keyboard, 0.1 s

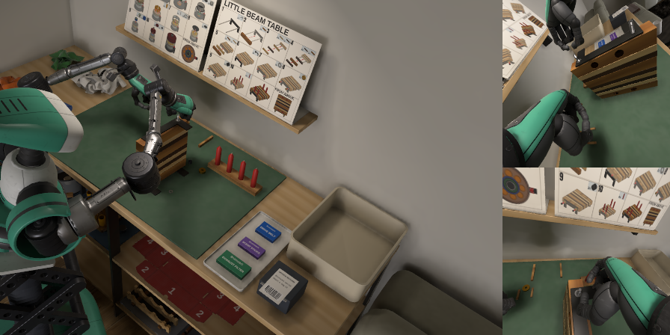R -107 1131 1490, -12 94 31, 93 0 36, 10, tips 17 29 106, 18 65 107, 6 44 74, -10 40 66, -22 39 59. L -249 1201 1592, 0 100 0, -96 0 27, 0, tips 17 -40 106, 19 -51 107, 7 -44 67, -10 -41 60, -22 -40 55. Base. Camera 2232, 9 67 74, 99 -14 0

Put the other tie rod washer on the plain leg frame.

R> d5 r3 s17 q6 z2
